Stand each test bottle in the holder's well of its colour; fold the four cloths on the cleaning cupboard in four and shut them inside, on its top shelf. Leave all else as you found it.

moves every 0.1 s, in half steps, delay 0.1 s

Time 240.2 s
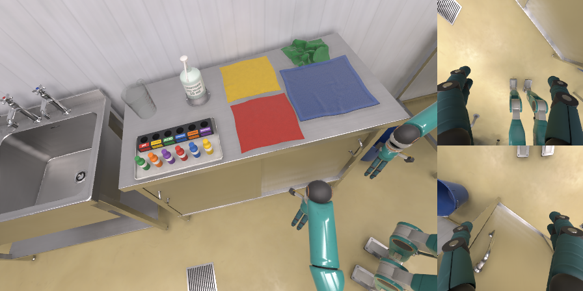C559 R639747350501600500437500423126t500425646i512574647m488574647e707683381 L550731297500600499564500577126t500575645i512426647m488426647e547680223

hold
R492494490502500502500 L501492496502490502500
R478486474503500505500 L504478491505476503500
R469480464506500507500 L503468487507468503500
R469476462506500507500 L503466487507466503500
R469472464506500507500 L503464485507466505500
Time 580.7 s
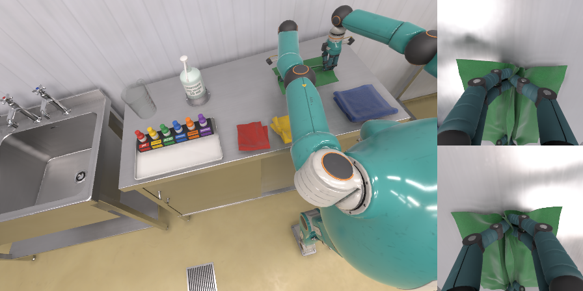C559 R598691452500600499514499401000t500491645i512503646m488502646e636628389 L547691444500600499486501599000t500508645i512496646m488497646e542626370

R502454502506498501500 L495454495504498501500e425478494
R503448497506498501500 L496448491504498501500e445476494
R503448495506498501500 L496448491506496501500e451474492
R499444496507500503500 L494444491506496501500
R495446495504500501500 L489446488506498501500
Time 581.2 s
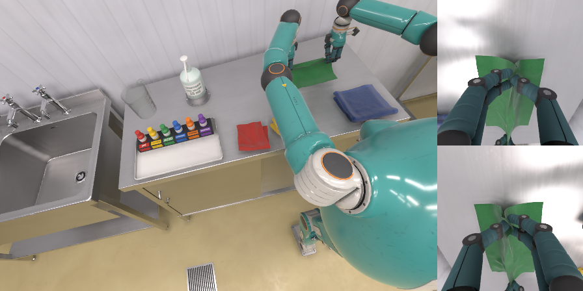C559 R597678451499600505516505401000t500491645i512503646m488502646e645623391 L547678443499600505484495599000t500508645i512496646m488497646e525621369

R492450492504498501500 L487450487504498501500
R487450488 L480450486504498501500
R481448488502500500500 L476448485
R474452485502500500500 L467452483
R467464483502500500500 L461464482
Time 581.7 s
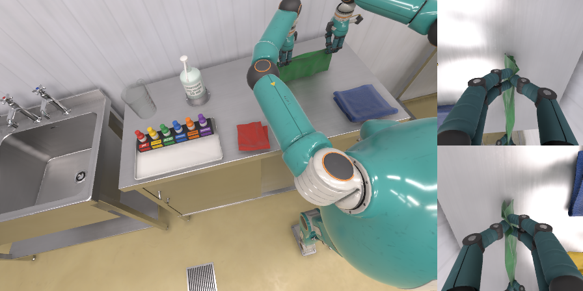C559 R593663449498600509517509402000t500491645i512503646m488502646e647616391 L543664440498600509483491598000t500508645i512496646m488497646e514613366

R463480480 L459478480
R460492478498500498500 L454490479
R456498477496500499500 L450500476496500499500
R449502474496502499500 L445502471
R458502478 L452502476496498501500
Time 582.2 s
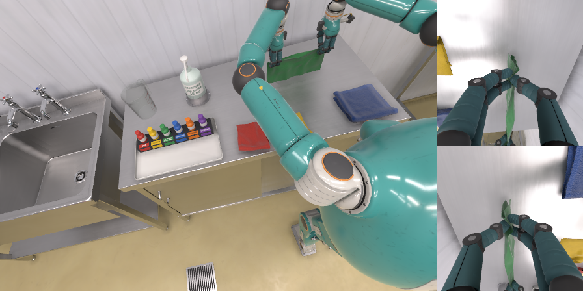C559 R582659443499600508517508402000t500491645i512503646m488502646e639613390 L531659434499600508483492598000t500508645i512496646m488497646e504611362

R479500488498500500500 L472500486
L491502496498500500500
hold
hold
hold
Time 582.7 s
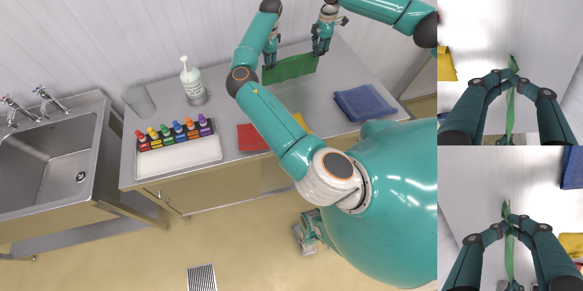C559 R578659441498600506517507402000t500491645i512503646m488502646e634613388 L527659432499600506483493598000t500508645i512496646m488497646e499611359

R502502502
hold
hold
hold
R502502502
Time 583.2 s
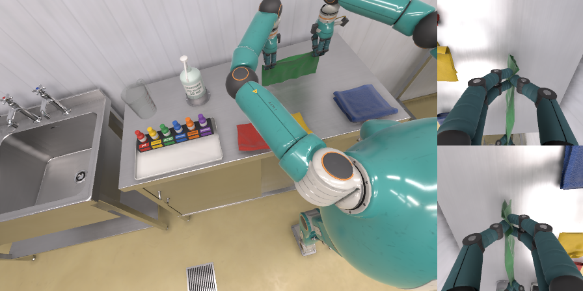C559 R577659441498600506517507402000t500491645i512503646m488502646e634613388 L527659432499600506483494598000t500508645i512496646m488497646e499611359

hold
hold
hold
hold
hold
hold
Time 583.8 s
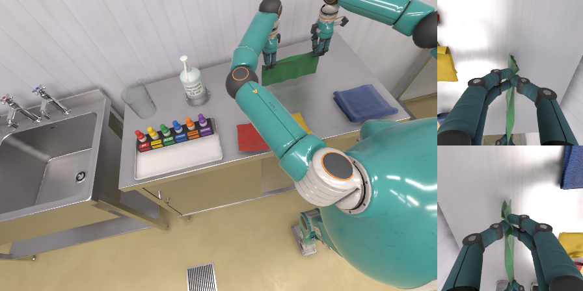C559 R577659441498600506517507402000t500491645i512503646m488502646e634613388 L527659432499600506483494598000t500508645i512496646m488497646e499611359

hold
R504520499500500498500 L499520496
R505538495498500498500 L498538492498498500500
R506544489498502498500 L499544486
R506536482e528518508 L500536482500500500500
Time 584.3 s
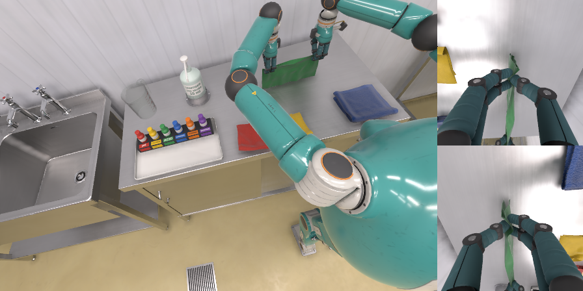C559 R578664440499600505517505402000t500491645i512503646m488502646e634616389 L527664431499600506482494598000t500508645i512496646m488497646e498613359

R509532474502500500500e539516510 L502532471502500500500
R509532467504500501500 L504530464
R511532465504500501500 L504532462504500501500
R509532467506500501500 L503532467507500503500
R507532468506500501500 L503532467507498503500
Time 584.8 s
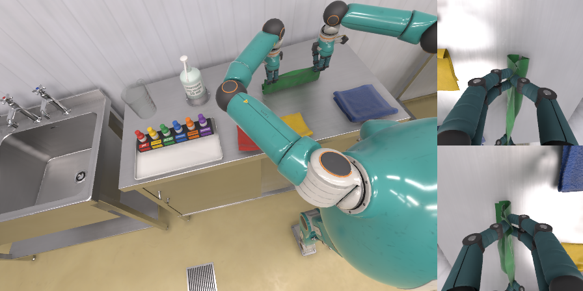C559 R579673432499600509517509402000t500491645i512503646m488502646e644621391 L528673423499600509483491598000t500508645i512496646m488497646e491617354

R509532467506502501500 L503532467506498501500
R509532467506502501500 L504530464506500501500
R509532467506500501500 L504530464506500501500
R511528467506500501500 L504528464506500501500
R510528463507500503500 L504528462507500503500
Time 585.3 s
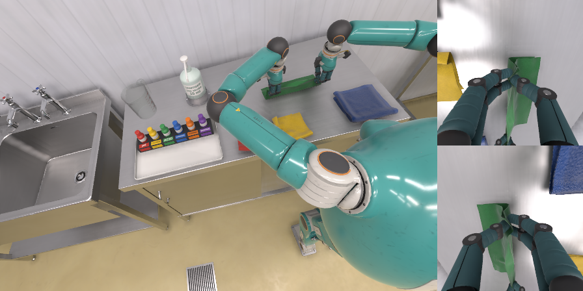C559 R581681423498599515517516403000t500491645i512503646m488502646e652627391 L530681414498599515483485597000t500508645i512496646m488497646e483621348

R510528463507500503500 L504526462507500503500
R510526463508500500500 L505526460507500503500
R510524461508500500500 L505524460509498502500
R508522463506500501500 L504522462508498500500
R507514476 L501514475
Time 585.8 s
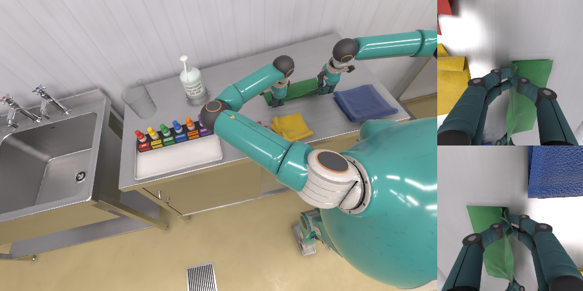C559 R582687413496597523517523404000t500491645i512503646m488502646e658631391 L532687404496597523483477596000t500508645i512496646m488497646e478623343

hold
R502502502500502500500
R502502502
hold
Rt500523486i500482490m500482490 L498500498m500518490
R503500495t500514491i500491494m500492494 L499500496500500502500t500485491i500510494m500509494
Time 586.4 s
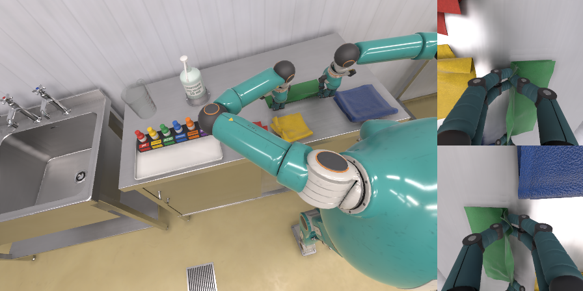C559 R583688411496597524516524404000t500491645i512503646m488502646e660632391 L532688402496597524483476595000t500508645i512496646m488497646e476624341

R505500493t500497498i500508499m500509499 L500500492t500503498i500492499m500492499
R504500491t500484501i500520501m500520501 L500500490t500517500i500480500m500480501
R504500489500498500500t500481502i500522502m500524502 L500500490t500520501i500478501m500478501
R502500489t500484502 L502500489500502500500
R502500491t500493500i500508500m500509500 L502500491t500507500i500493500m500492500
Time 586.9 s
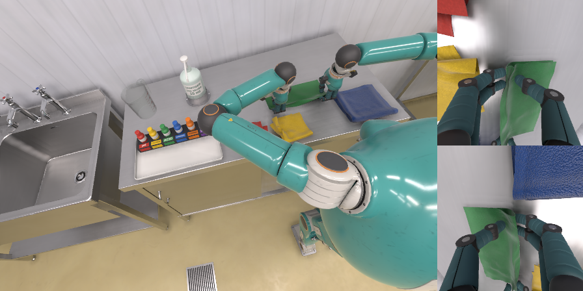C559 R583688409496597524517524404021t500480645i512518646m488518646e660632391 L532688400495597524483476595022t500521645i512481646m488482646e476624340

R501500494t500498500i500502500m500502500 L501500496t500501500i500498500m500498500
hold
hold
Rt500501500
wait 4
L500498500
hold
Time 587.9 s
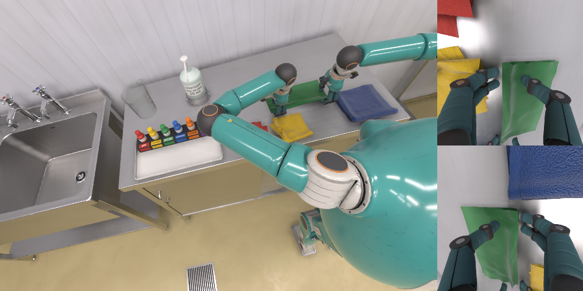C559 R584688408496597524517524404035t500474645i512526647m488526647e661632391 L532688399496597524484476596035t500527645i512474646m488474646e475624340

hold
hold
R499472504496500499500t500492500i500507500m500507500 L500472502496500499500t500507500i500493500m500493500
R498446509492502500500 L502446508491498498500
R495440522489502498500 L498440521489498498500
R493452534487500497500i500503500 L497452533485500499500i500497500
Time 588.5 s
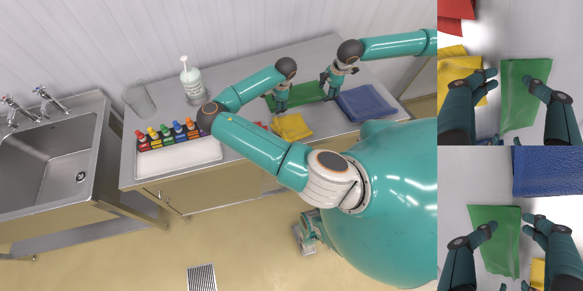C559 R583682409496598521517521404045t500468645i512530647m488530647e660629391 L532682400496598521483478596044t500531645i512470647m488470646e476621340

R489460554487500497500 L491462553485500497500
R489468564489500498500 L488470564489500496500
R493482543494500499500 L491482543494500499500
L497492515
hold
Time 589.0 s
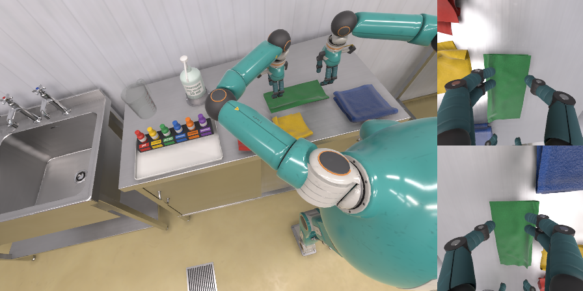C559 R581673421498599510517510402050t500466645i512533647m488533647e653623392 L531673412498599510482490598049t500534645i512467647m488467646e483617348

hold
hold
hold
hold
R499500496498512502500 L497500507498514498500
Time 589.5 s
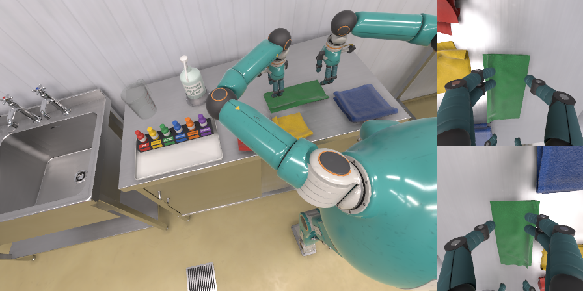C559 R581673421498599511517511402050t500466645i512533647m488533647e653623392 L531673412498599510482490598049t500534645i512467647m488467646e483617348

R500500490497526507500 L497500515495528497500
R499500488495530507500e510500500 L498502519493532495500
R499502488495530507500 L500500516493532495500
R497500486497532507500 L501498514495530497500
R495500487497532507500 L503500514495530497500
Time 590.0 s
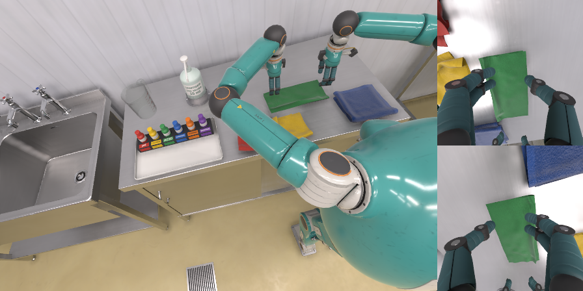C559 R581673418495599509496509400050t500466645i512533647m488533647e655624392 L530673415502600505505495600049t500534645i512467647m488467646e486618350

R495500487495530507500 L503500516495532497500
R495500489496530509500 L503500516493532495500
R494500489498530509500 L505500513493532495500
R493500487497530507500 L507500513495532497500
R493500487495530507500 L509500512495530497500
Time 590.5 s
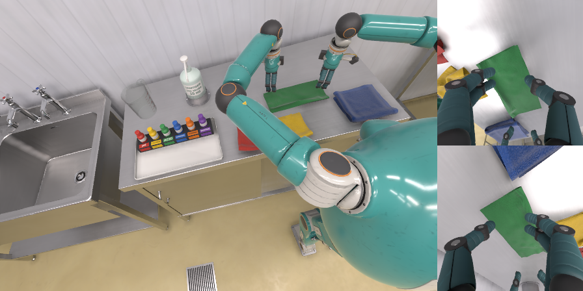C559 R579673415491599509466505406050t500466645i512533647m488533647e656626391 L531673419507600498533500594049t500534645i512467647m488467646e491619354

R491500488495530507500 L507500513495530497500
R492500490497530507500 L507502513493532497500
R491500488497532507500 L509502514493532497500
R491500488495532507500 L509500514495530497500
R491502488495530507500 L509500514495532497500
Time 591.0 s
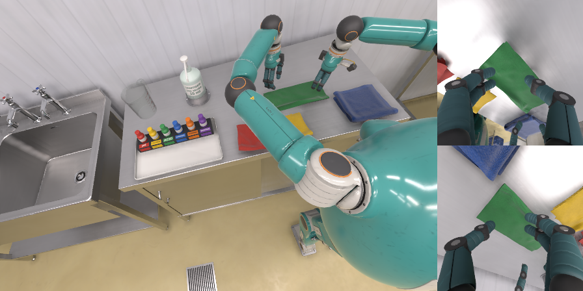C559 R577673412487599509441499420050t500466645i512533647m488533647e657628391 L534673422508599490559503580049t500534645i512467647m488467646e498619359

R489502488499530506500 L510500510495532497500
R487500488501532504500 L514500509498532498500
R483500489503532503500 L516500509498532500500
R479502490503532503500 L518502506498532500500
R478502495502532502500 L522504505500530500500
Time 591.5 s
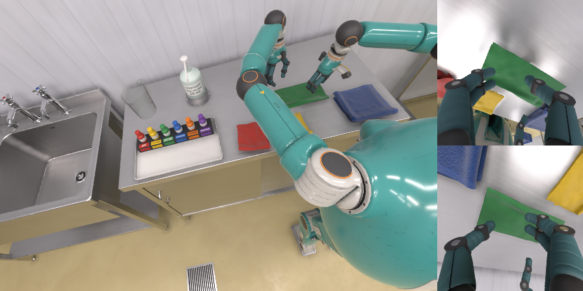C559 R574673409485598513420495441050t500466645i512533647m488533647e655630391 L537673425506599484581504559049t500534645i512467647m488467646e507619364

R476504495502532502500 L525504503500530500500
R474506495504532501500e471494498 L527504502498532500500
R471506496502530502500 L529506502498532500500
R469506497503532503500 L531508501498532498500
R466512493503530503500 L535512502498530498500
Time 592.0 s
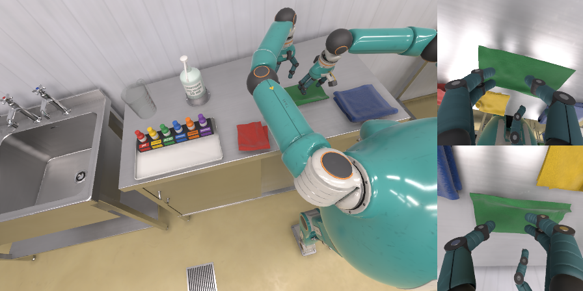C559 R567674408489597520406496467050t500466645i512533647m488533647e647629391 L544674425501598481595505532049t500534645i512467647m488467646e515619367

R460526496502520502500 L542524503500520500500
R456536497 L546536502
R471526498500502500500 L529528502500502500500
hold
R500500500 L502500500
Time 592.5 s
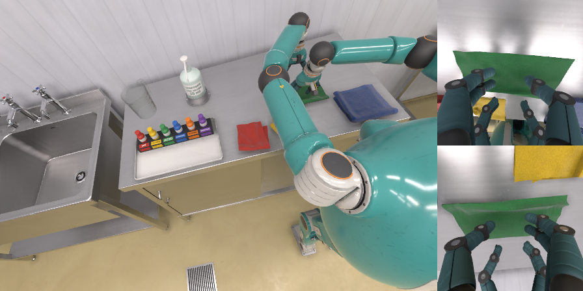C559 R557680407491597522402495482050t500466645i512533647m488533647e637632389 L554680426499598480598505517049t500534645i512467647m488467646e523622369

hold
hold
hold
R500510500 L500510500
R500518500 L500522500
R500524500500500502500 L500528502
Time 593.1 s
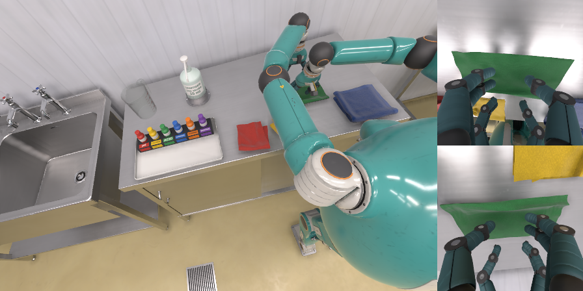C559 R557681407491597523402495482050t500466645i512533647m488533647e637632388 L554681426499598481598504517049t500534645i512467647m488467646e523623369

R500522500 L500526502
R500522500 L500524500500498500500
R500520500 L500524500
R500514500 L498516500
hold
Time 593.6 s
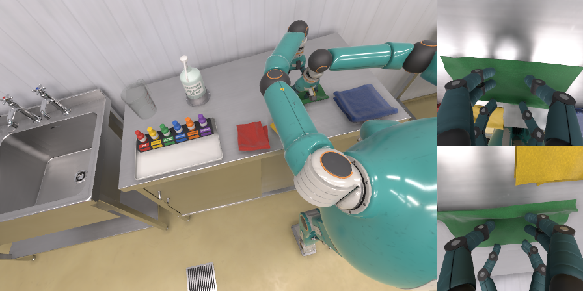C559 R557687407490597523402494482050t500466645i512533647m488533647e638636388 L554688426499598480598504518049t500534645i512467647m488467646e524626369

hold
R500500500500502500500
hold
hold
hold
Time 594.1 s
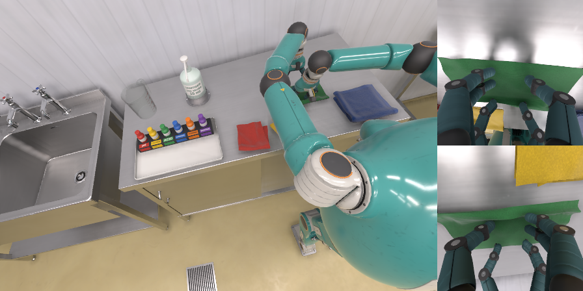C559 R557688407490597523402494483050t500466645i512533647m488533647e637636388 L554689426499598480598504518049t500534645i512467647m488467646e524627369

R500502500 L502502500
R498504500 L500504500
R498508500 L500506498
R500508502 L500508498
R500506502 L500508498
R500506502 L500506500
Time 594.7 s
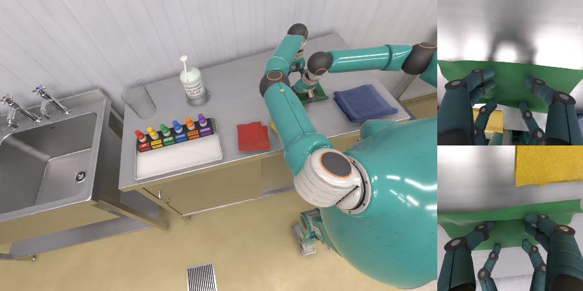C559 R557689407490597523402494483050t500466645i512533647m488533647e637637388 L554690425499598480598504518049t500534645i512467647m488467646e523627369

R498506502 L500506500
R498506502 L500508498
R498506502
R498508502t500504501i500496500m500496500 Lt500497500i500504500m500504500
Ri500495500m500495500 L500506500t500496500
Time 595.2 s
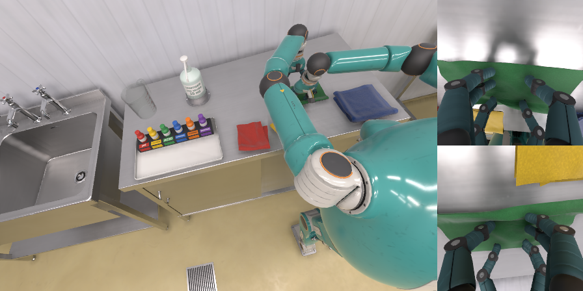C559 R557690407490597523402494483050t500466645i512533647m488533647e637638387 L554690425499598481598505518049t500533645i512467646m488467646e523628369

R500506500t500504501i500495500m500495500 Li500504500m500505500
Rt500505500i500495500m500495500 Lt500496500i500504500m500504500
Rt500505500i500495500m500495500 Lt500496500m500504500
Rt500505500i500495500m500495500 Li500504501m500504501
Rt500505500i500495500m500495500 Lt500496501m500504501
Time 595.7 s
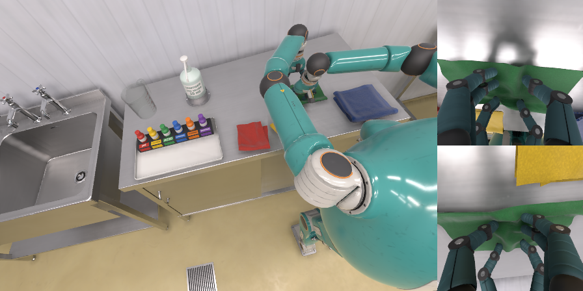C559 R557690407491597523402495483036t500472645i512526647m488525647e637638387 L554691425499598481598505518039t500528645i512471646m488474646e523628369

R500504500t500504500i500495500m500495500 Lt500496501i500504501m500505500
Rt500504500i500495500m500495500 Lt500496500i500504500m500506499
R500506502t500504500i500495500m500495500 Lt500495500i500504500m500506499
Rt500504501i500495500m500495500 L500504500t500495500i500504500m500505500
Rt500504501i500495500m500495500 Lt500495500m500504500
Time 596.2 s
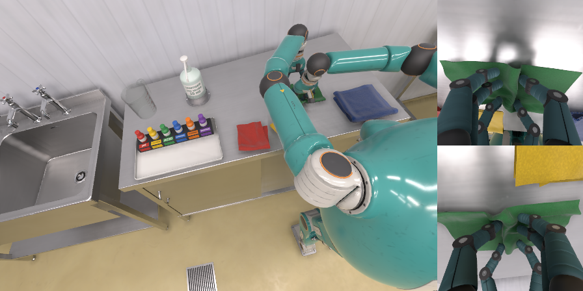C559 R557690407490597523402494483024t500479645i512520647m488518647e637638388 L554690425499598481598505518027t500522645i512475646m488481646e523628369

Rt500504500i500495500m500495500 Lt500495500i500504500m500504500
Rt500505500i500495500m500495500 L498506500t500495500m500505500
Rt500505500i500495500m500494500 Lt500495500i500503501
Ri500495500m500494500 Lt500495500i500503501m500505500
Rt500505500i500495500m500494500 Lt500495500i500503501m500505500
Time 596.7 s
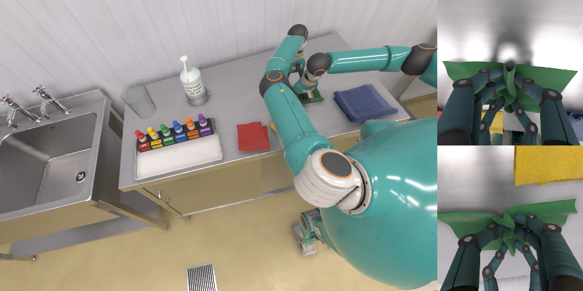C559 R557690407490597523402494483010t500485645i512514646m488511647e637638388 L554690425499598481598505518015t500515645i512479646m488487647e523628369

Rt500505500i500495500m500494500 Lt500495500i500504501m500505500
R502508502t500505500i500495500m500494499 Lt500495500i500504501m500505500
Rt500505500i500495500m500494499 Lt500495500i500504501m500506500
Rt500506499i500495500m500494499 Lt500494500i500505500m500507499
Rt500501499i500495500 Lt500494500i500505500m500508499
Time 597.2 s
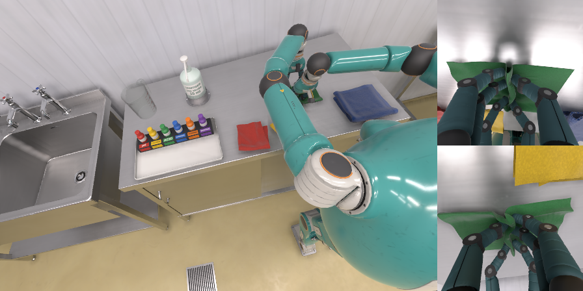C559 R557690407490597523402494483001t500489646i512510647m488505647e637638388 L554690425499598481598505518005t500510646i512484647m488490648e523627369

Ri500494500m500498499 Lt500499499i500505500m500508498
R502508502i500494500 Li500505500m500508498
Ri500493499 Lt500496498i500501500m500504498
Ri500493499 Lt500485494i500507497m500510495
Rt500507498i500494498m500495498 L500506502t500476488i500513494m500517491
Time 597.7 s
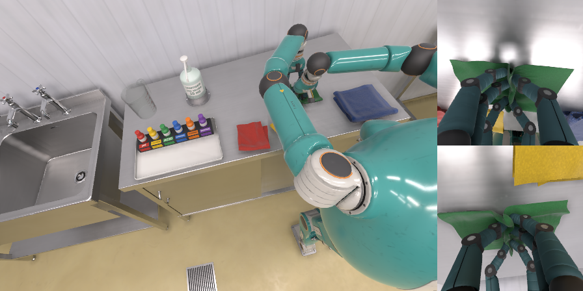C559 R556690407490597523402493483001t500488646i512506647m488505647e637638388 L554690425499598481598505518002t500510646i512487646m488494648e523627369

Rt500517492i500488494m500487494 Lt500471483i500519491m500523487
Rt500525486i500481489m500480489
R502506500t500527484i500480488m500479488
R502506500i500480489
R502508500 L500506502
hold
L498508500
hold
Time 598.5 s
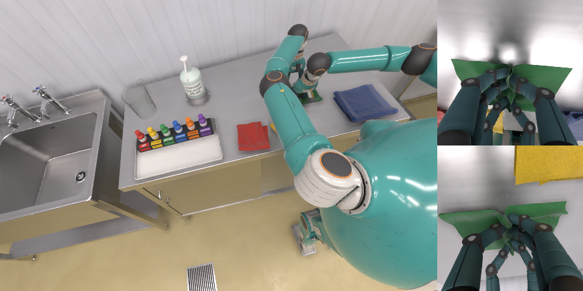C559 R557690408490597523402494483000t500490645i512504646m488503646e637638388 L554690425499598480598505518000t500507646i512490645m488493648e523628369

hold
R502510500
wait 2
R502486500 L498484502
R502462500 L498460500
R498442498t500523487i500482490m500482490 L500442502
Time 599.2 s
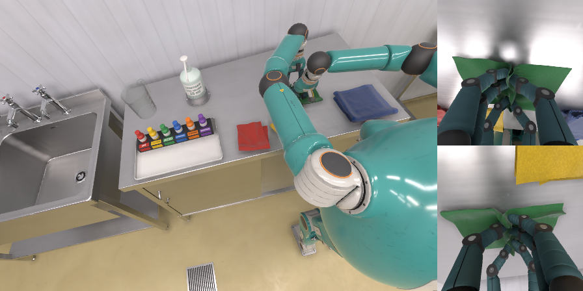C559 R557688408490597523402494483000t500490645i512504646m488503646e637637388 L554688425499598480598505518000t500506646i512490645m488493648e523627369

R499442496t500517491i500487493m500486493 L502440498502500500500
R501448494502500500500t500512495i500491496m500490496 L501444496502500502500
R501448494504498501500 L499444494504500501500
R503446493506496501500 L502444491504498501500
R507446492506494501500 L502442489506494501500
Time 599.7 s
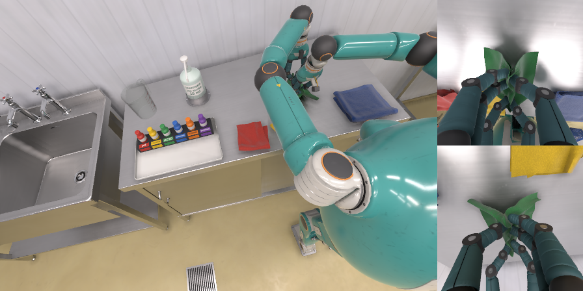C559 R557672407489596525402494482000t500490645i512504646m488503647e637629389 L554672424498599484598505518000t500506645i512491645m488493648e520619368

R510448490506492501500 L506442489506490501500
R514452489508488500500 L505446487506486501500
R516470488508480498500 L505466485506480499500
R516488488507474496500 L505484485507474496500
R518498490505470497500 L505494485507470496500
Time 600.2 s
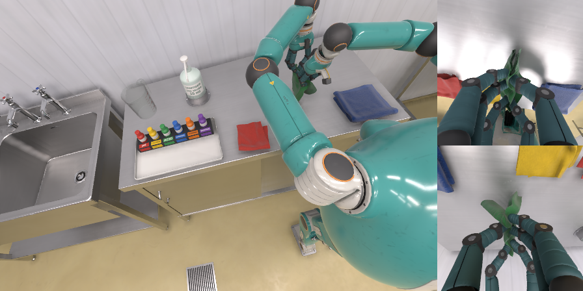C559 R560661404486594531405496469000t500490646i512504646m488503647e640623390 L555659421500600490595503532000t500506645i512491645m488493648e514611366

R521500491505468497500 L504496483507468496500
R523500493507468496500 L504498483507468494500
R523502495507468496500 L504498483507468494500i500515493
R523502495507468494500 L504498481507468494500
R526502496507466494500 L504498481507466494500
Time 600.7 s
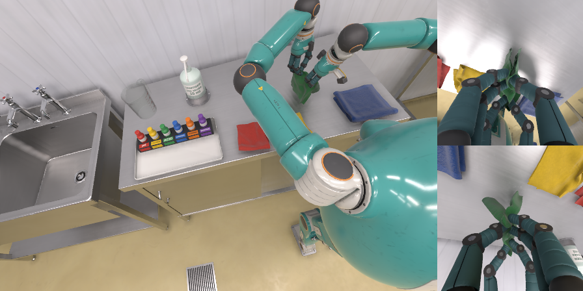C559 R566660402480593532419502442000t500490646i512504646m488503647e649623391 L557658416506600499581496558000t500506645i512491645m488493648e505611362

R526500496507466496500 L506500480505466497500
R524500497507468496500 L506500480505468497500
R524500499507468496500 L508500482507468494500
R522500499507468494500 L508500482507468494500
R522500497507468492500 L508502482507468494500
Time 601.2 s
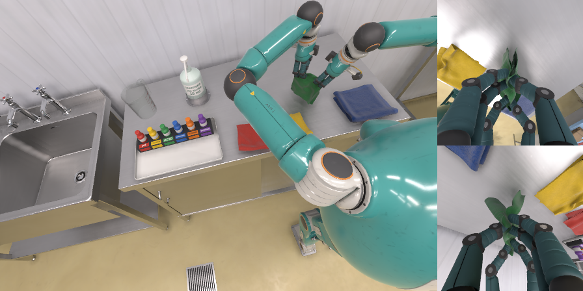C559 R572660401473591531441510420000t500490646i512504646m488503647e659623391 L558657411509599508559488580000t500506645i512491645m488493648e497612358

R520500498508468492500 L508502482508468492500
R518500500508468492500 L510502481508468490500
R518500500508470492500 L510502479508468490500
R518498498508470492500 L512502479508468490500
R518498500510468490500 L512502481510468490500
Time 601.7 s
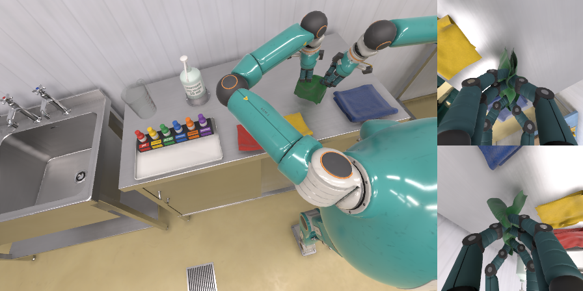C559 R577660400471591530468520407000t500490646i512504646m488503647e667622391 L561658406513597519532478592000t500505645i512491645m488493648e492612355

R518498500510468490500e522484497 L512502481508468490500
R516498500510470490500 L512504481508470490500
R516498500508470492500 L514504480508470492500
R517498502508468492500 L516504480508468492500
R517498502510468490500 L516504480510468490500
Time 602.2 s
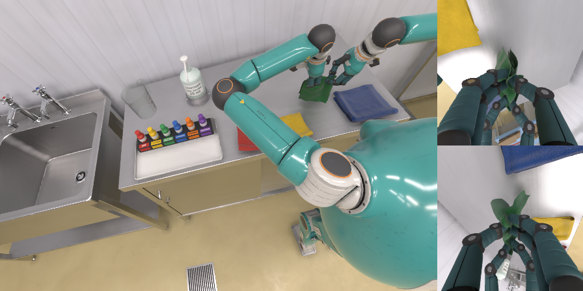C559 R582659400470591529498530405000t500490646i512504646m488503647e672619390 L565658401513594532502468595000t500505645i512491645m488493648e489613353

R515498501508472490500 L516504480508472490500
R508498500505482495500 L508502488505482495500
hold
L500502500
hold
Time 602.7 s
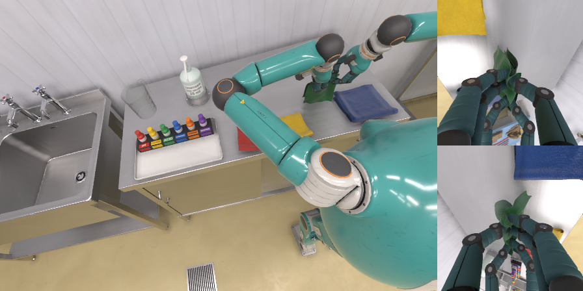C559 R585659401470591529516534408000t500490646i512504646m488503647e676618389 L567659398512591539484463592000t500505645i512491645m488493648e489614353

hold
hold
hold
hold
hold
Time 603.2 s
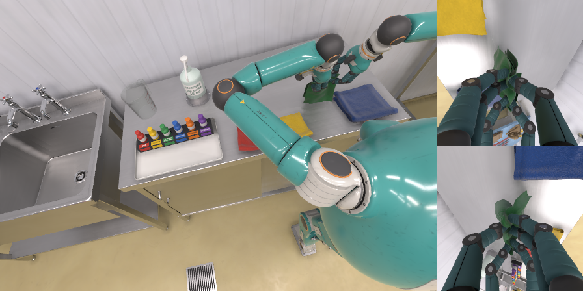C559 R585659401470591529516534408000t500490646i512504646m488503647e676618389 L567659398512591539484463592000t500505645i512491645m488493648e489614353

hold
R500504500 L500502500
R500518500 L502518498500498500500
R501534496 L501536494
R502540489 L501542487498500498500
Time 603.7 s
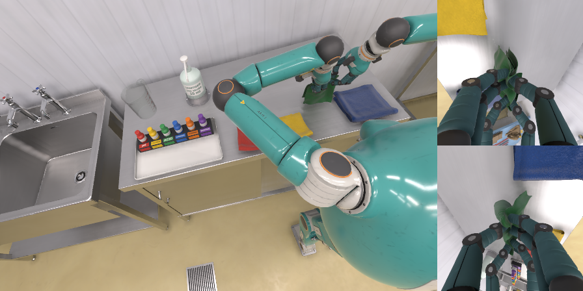C559 R585661401470591529516534408000t500490646i512504646m488503647e676619389 L567661398512591539483463592000t500505645i512491645m488493648e489614353

R501536485498500500500 L502536483
R503532477496500499500 L505532474496500499500
R508530470494500499500 L505530468494500499500
R507530468494500499500 L505530468494500499500
R507530468496500499500 L506530470494500499500
